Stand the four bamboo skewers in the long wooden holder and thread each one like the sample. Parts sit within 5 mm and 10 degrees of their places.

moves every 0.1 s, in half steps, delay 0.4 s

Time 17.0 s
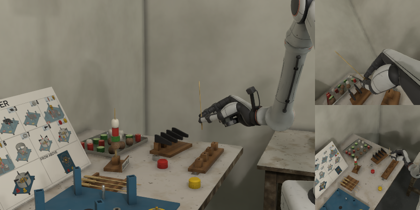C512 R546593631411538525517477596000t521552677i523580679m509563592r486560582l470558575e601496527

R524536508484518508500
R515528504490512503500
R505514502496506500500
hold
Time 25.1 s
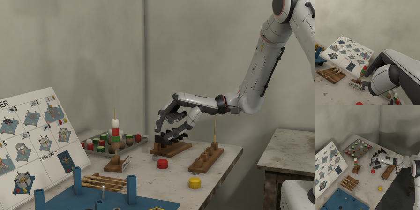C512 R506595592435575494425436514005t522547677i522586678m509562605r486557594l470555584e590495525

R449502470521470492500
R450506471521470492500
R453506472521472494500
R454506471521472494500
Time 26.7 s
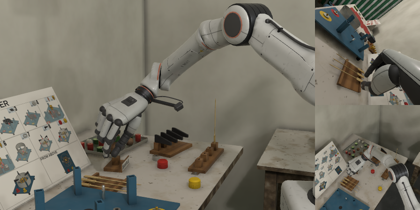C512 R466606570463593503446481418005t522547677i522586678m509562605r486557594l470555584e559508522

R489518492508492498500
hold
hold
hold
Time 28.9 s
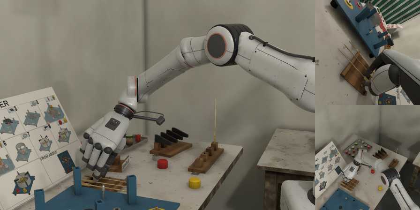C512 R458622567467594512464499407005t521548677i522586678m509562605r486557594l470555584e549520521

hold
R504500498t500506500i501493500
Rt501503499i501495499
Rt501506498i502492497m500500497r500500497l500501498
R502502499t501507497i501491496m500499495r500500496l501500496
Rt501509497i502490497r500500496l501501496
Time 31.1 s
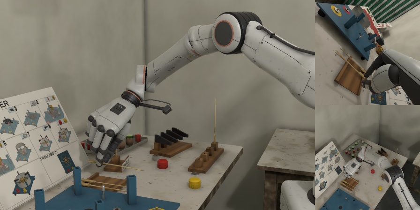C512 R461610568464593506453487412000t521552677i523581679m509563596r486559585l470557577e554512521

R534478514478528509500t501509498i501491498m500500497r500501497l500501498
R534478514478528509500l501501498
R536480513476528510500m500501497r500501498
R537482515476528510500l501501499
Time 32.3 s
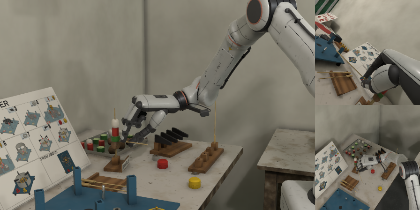C512 R481596578442580489423441475000t521552677i522581679m509564592r486560582l470559575e575500524

R543490523478528509500
R541490524478528509500
R542492526478528509500
R542492526478528509500
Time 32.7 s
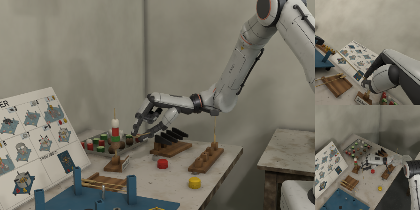C512 R490593583434574489425434502000t521552677i522581679m509564592r486560582l470559575e581497524

R543494528476528510500
R543496528477526512500
R546496529477526512500
R546496529477528512500
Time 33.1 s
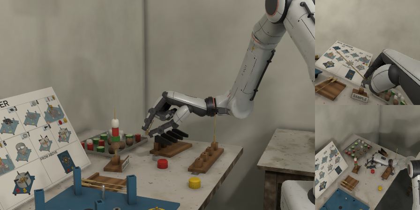C512 R498591589427567491434431529000t521552677i522581679m509564592r486560582l470559575e586495524

R543496528477526512500
R545500527477526512500
R546500529477526512500
R546500529477528512500
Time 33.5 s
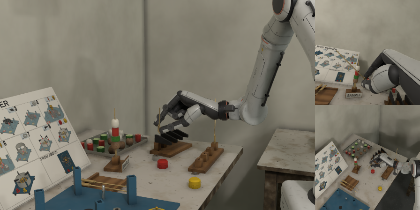C512 R508590596420559495448434554000t521552677i522581679m509564592r486560582l470559575e590494525

R546502529479528511500
R547504528479528511500
R547506528477528512500
R547508526477526512500
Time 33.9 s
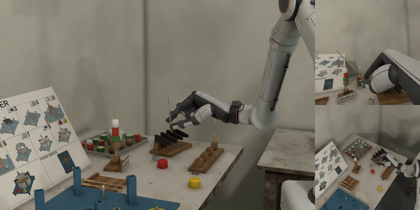C512 R517589603414551502467441574000t521552677i522581679m509564592r486560582l470559575e594494525

R544510525479526511500
R544512525478528509500
R541512524476528510500
R539514521476528510500
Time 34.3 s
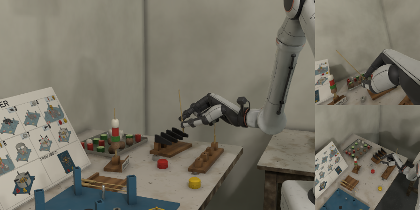C512 R528590610411543511489454588000t521552677i522581679m509564592r486560582l470559575e597493524

R538518519476528510500
R538520517476528510500
R538524517477528512500
R538530512477526512500
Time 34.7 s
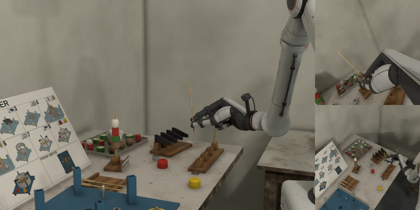C512 R537593616410538522510470595000t521552677i522581679m509564592r486560582l470559575e598492524

R531534509482522509500
R522532504487516506500
R509522500
R502506499t502508498i501492497
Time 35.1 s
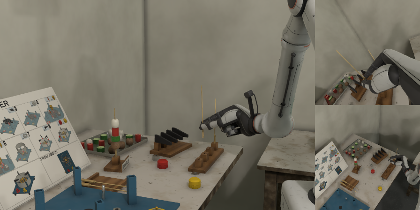C512 R546597621412535533531489594000t521552677i522581679m509564592r486560582l470559575e598491523

Rt502507498i501493497m500499500l500499500
Rt502506498i501494498m500499502r500500501l500499501
Rm500499503r500499502l500499502
Rm500499503r500499503
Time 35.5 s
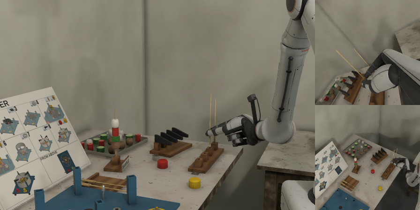C512 R552604623414533539542501591000t521552677i522581679m509564592r486560582l470559575e598493525

Rl501499502
R498498501
hold
hold
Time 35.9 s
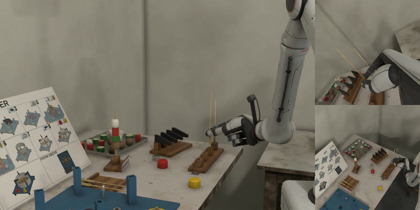C512 R552604623414534539542501591000t522552677i522581679m509563594r486559583l469558576e598493525

R501498497
hold
R501500497
R503506496502502499500
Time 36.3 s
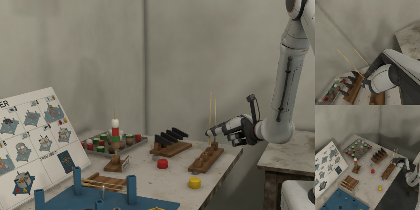C512 R551604623414534539542501591000t522552677i523581679m509562595r486559585l470557577e598493525

R505510497
R503510496502500499500
R501508497
R499508498
R500506500
hold
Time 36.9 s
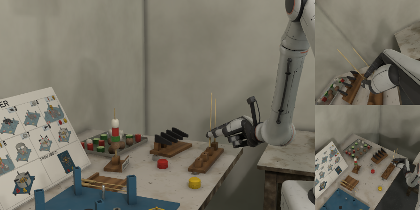C512 R552606623415534540543500590000t522552677i523581679m509562595r486559585l470557577e598494526

hold
hold
R498514496501500497500
R497526495503500496500
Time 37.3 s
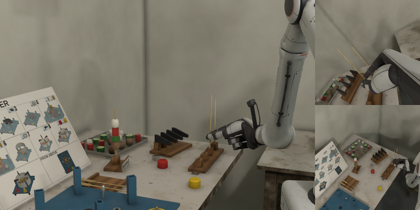C512 R552607623415534540543499590000t522552677i523581679m509562595r486559585l470557577e598496527

R497528495504502498500
R499518498t500505499i501495499m500500501
Rt500502500i500498500
R501500497t500499500i500501500m500500499
Rm500500499
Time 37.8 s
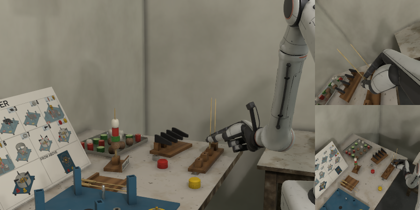C512 R552610623415535540542498591000t522552677i523581679m509562595r486559585l470557577e597498529

Rt501498499i500502499
Rt501498500i500503500
Rt500494500i499507500m500500502r500500501l500500501
Ri499506500m500500503r500500503l500499502
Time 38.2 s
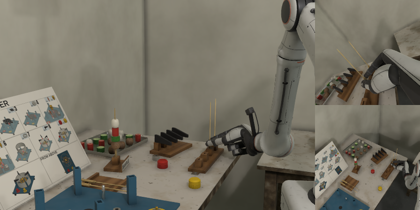C512 R552613623416534542543497590000t521551678i522582680m509562596r486559585l470557577e597500530

Rt499497499i499503499r499501504l500500504
Rm499500503r499500504
Rm499500503l500500502
Rm500500503r500500503l500500502
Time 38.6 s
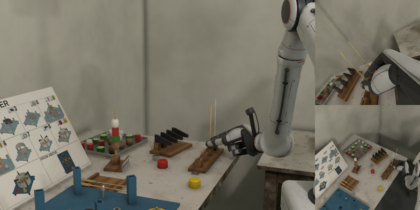C512 R552613623416534542543497590004t522548677i522585679m509562596r486559586l470557578e597500530

Rm500500503r500499502
Ri500499500m500500503r500499502l501500502
Rm500500503
Rm500500503r500499502l501499501
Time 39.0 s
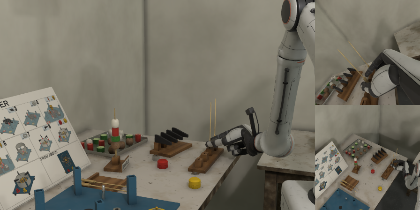C512 R552613623416534542543497590008t521545676i522588678m509562600r485559590l469557582e597500530

Rl501499501
hold
hold
hold
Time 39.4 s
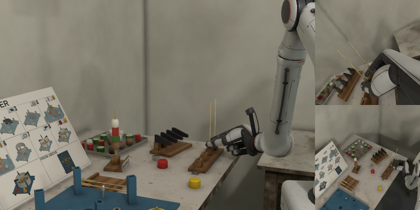C512 R552613623416534542543497590008t521546676i522588678m509562603r486558593l469556584e597500530

hold
hold
hold
hold
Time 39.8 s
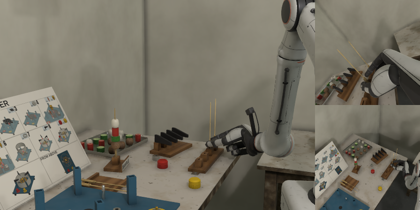C512 R552613623416534542543497590008t521546676i522587678m509562605r486557594l470555585e597500530

hold
hold
R516484492494500487500i500499500
R533470481490500476500t501503500i501495499m500500498r500500498l500500499
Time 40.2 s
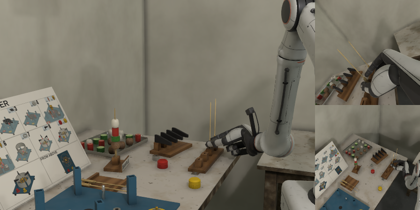C512 R552613623416534542543497590008t521546676i522587678m509562605r486557594l470555585e597500530

R535462476497494472500t500501501i500499500m499500500r500500499l501500500
R523470475504484473500t500501500i500498499l501500500
R510476475512476480500t500505499i500495499m500500497r500501497l500501497
R498480474521472487500t500501500i500501500m500500501r500500501l500500501
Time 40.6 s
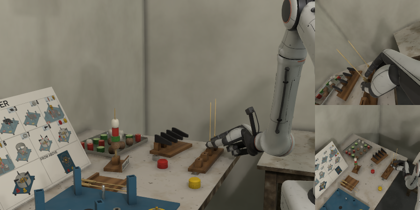C512 R553613622417538541543497590008t521545676i522587678m509562605r486557594l470555585e597498528

R486484471523470493500l500500501
R478484471521470494500
R472484471521470494500t500499500
R466482472521468494500
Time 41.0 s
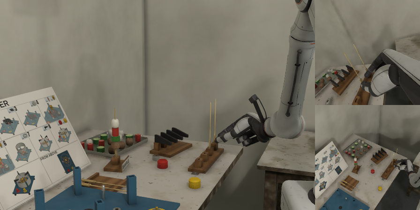C512 R559607617422552535533487594004t521548676i522583677m508562604r486557593l470556584e602488520

R461484471521468492500
R459486471521468489500
R455486473521468489500
R453486474520468490500
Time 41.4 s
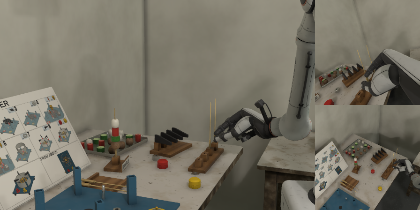C512 R555603610419553526511470595004t521548677i523585678m509562606r486557594l470555585e605489521

R452488475520470490500
R451488473520470490500
R446488473521468489500
R445488476520468490500
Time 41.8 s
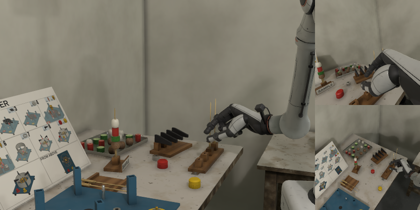C512 R546601604420557516487456589005t521548676i523585678m509562606r486557594l470556585e605490522

R444490477520468490500
R443490475520468490500
R443490475521470492500
R441488476519470493500
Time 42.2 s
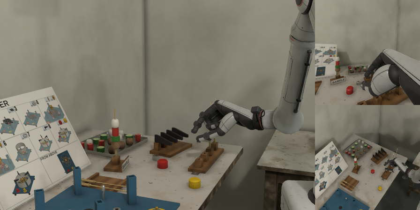C512 R536598599422563508464446576005t521548676i523585678m509562606r486557594l470556585e602490522

R443490475518470491500
R443490475520468490500
R443492475521470492500
R440492474521470492500
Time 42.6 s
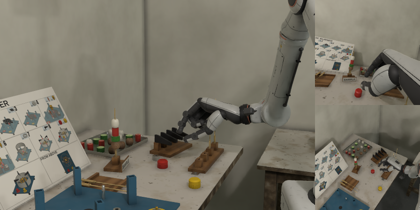C512 R524597593427568500443439556005t521548676i523585678m509562606r486557594l470556585e597490522

R445494474521470492500
R446494473521470492500
R446496473521470492500
R445498471521470492500
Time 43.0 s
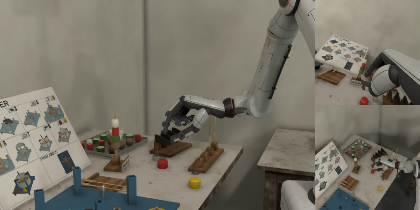C512 R511596588433574495428438532005t521548676i523585678m509562606r486557594l470556585e591491522

R448502472521470492500
R450504471521470492500
R453504472519470493500
R453504472519470493500
